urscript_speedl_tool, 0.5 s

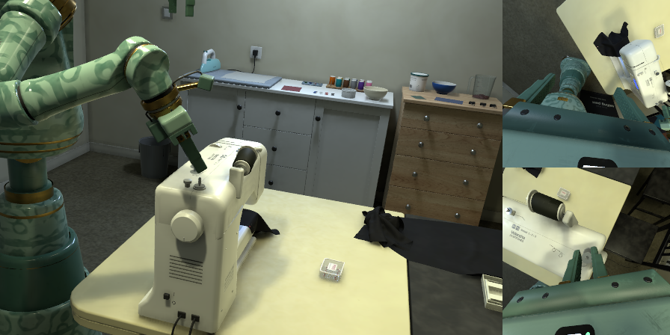R -75 315 867, 47 87 17, 35 -1 -94, 19. L -187 73 1402, 0 100 0, 50 0 -87, 110. Camera 679, 3 34 94, 100 -8 0

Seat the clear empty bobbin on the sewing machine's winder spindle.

speedl(in_tool([0.002, 0.002, 0.021, 0.00, 0.00, 0.00]), a=5) # right
rq_move(229) # right
speedl(in_tool([0.000, 0.000, 0.000, 0.00, 0.00, 0.00]), a=5) # left
rq_move(0) # left
